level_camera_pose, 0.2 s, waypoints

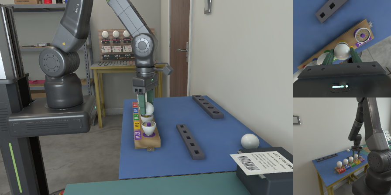R -6 258 727, 0 100 0, -43 0 -90, 51. Base. Camera 1148, -1 29 96, 100 2 0
R498564432500600500457500410051 B500500500

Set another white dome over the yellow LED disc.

R498567432500600500457500410062
